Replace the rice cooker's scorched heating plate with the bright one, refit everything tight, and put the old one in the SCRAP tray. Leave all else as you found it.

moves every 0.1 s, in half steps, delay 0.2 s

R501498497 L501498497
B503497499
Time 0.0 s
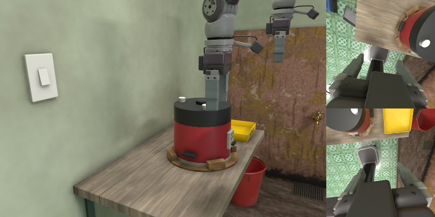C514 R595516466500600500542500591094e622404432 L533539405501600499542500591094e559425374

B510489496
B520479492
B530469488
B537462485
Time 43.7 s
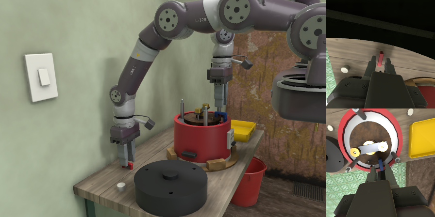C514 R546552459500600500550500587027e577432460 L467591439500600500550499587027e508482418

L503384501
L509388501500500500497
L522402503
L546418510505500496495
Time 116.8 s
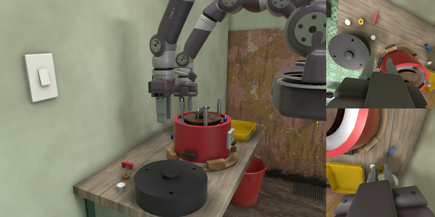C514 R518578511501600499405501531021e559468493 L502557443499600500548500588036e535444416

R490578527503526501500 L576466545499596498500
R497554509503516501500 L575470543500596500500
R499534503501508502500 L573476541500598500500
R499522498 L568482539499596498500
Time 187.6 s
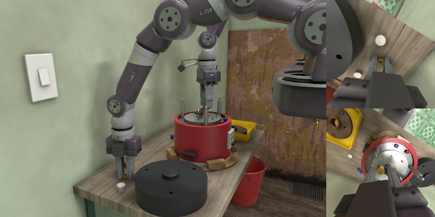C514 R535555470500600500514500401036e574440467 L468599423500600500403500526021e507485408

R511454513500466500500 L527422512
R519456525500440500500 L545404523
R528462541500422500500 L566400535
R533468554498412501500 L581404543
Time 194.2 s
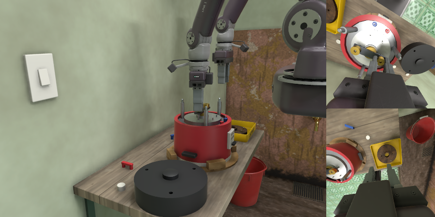C514 R560540513500600500553500585036e594429487 L527554454500600499465499406021e550440421

hold
hold
hold
L502502499500500500511
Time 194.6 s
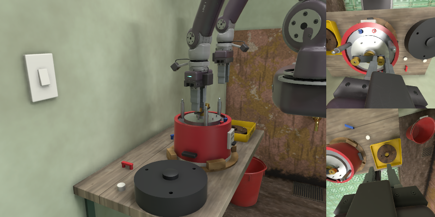C514 R560540513500600500553500585036e594429487 L527555454500600499432500427021e550440421

hold
hold
hold
L501498497502476499500
L501498497502432499500
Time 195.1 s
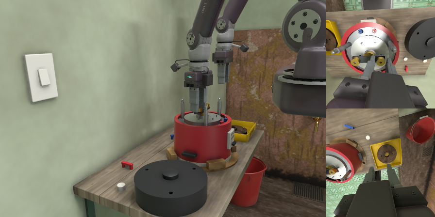C514 R560541513500600500553500585036e594429487 L527555454500600499432500427032e550440421

L501498497500398500500
L502498499500386500500
L502498499500386500500
Re498500501 L501498497500386500500e503504495
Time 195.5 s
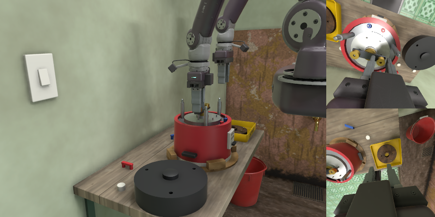C514 R560540513500600500553500585036e594428487 L527555454500600500478500402032e550440421

L501498497500386500500
L501498497502384499500
L501498497502384499500
L501500497500386500500
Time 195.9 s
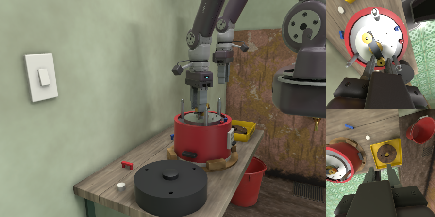C514 R560541513500600500553500585036e594428487 L527555454500600500549500413032e550441421

L502500499499386498500
L502498499499384498500
L501498497500384500500
L501498497502386499500
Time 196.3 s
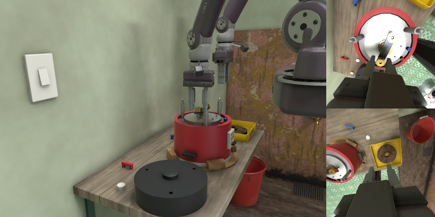C514 R560540513500600500553500585036e594428487 L527555454500600500599500488032e550440421

L501498497502386499500
L501498497500384500500
L502498499500386500500
L502498499502386499500
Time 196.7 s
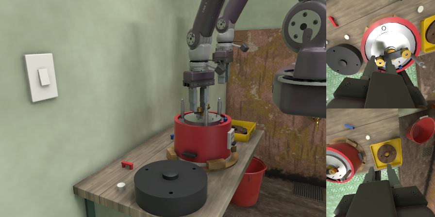C514 R560540513500600500553500585036e594428487 L527555454500600500581500558032e550440421

L499498498502386499500
L499498498502386499500
L501498497500386500500
L501498497500384500500
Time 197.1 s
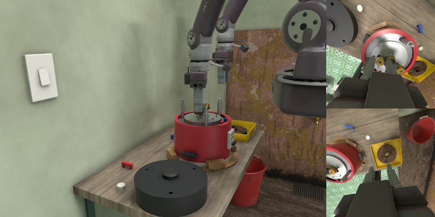C514 R560540513500600500553500585036e594428487 L527555454500600500501500600032e550440421

L502498499502384499500
L502498499502386499500
L501498497500386500500
L501498497500386500500
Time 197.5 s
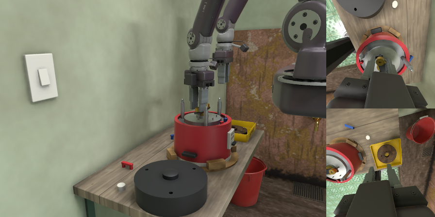C514 R560540513500600500553500585036e594428487 L527555454500600500434500575032e550440421

L501500497502410499500
L501500497502454499500
hold
hold
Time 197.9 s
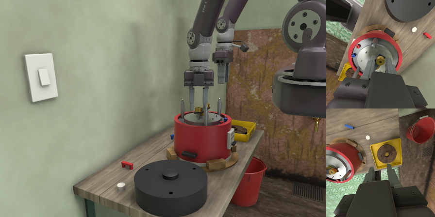C514 R560541513500600500553500585036e594428487 L527555454500600500400500504032e550440421

L501498497500502500468
hold
hold
hold
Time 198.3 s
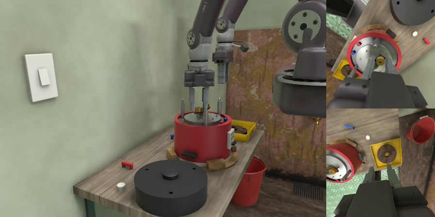C514 R560540513500600500553500585036e594428487 L527555454500600500400500502022e550440421

L502498499500524500500
L502498499500568500500
L502498499501602502500
L502498499499614503500
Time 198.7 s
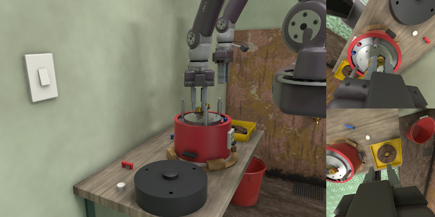C514 R560540513500600500553500585036e594428487 L527555454500600500401500515021e550440421

L502498499499614503500
L500498500500614500500
L500498500500616500500
L500498500500616500500
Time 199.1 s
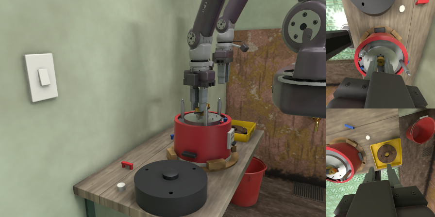C514 R560540513500600500553500585036e594428487 L527555454500600500443500582021e550440421

L500498500501616502500
L500498500501614502500
L500498500501614502500
L500498500501614502500
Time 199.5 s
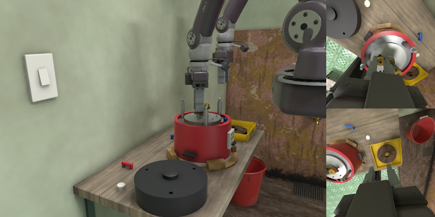C514 R560540513500600500553500585036e594428487 L527555454500600500524500597021e550440421

Re498500501 L501498502501616502500e503506497
L501498502501616502500
L501498502501614502500
L501498502501614502500
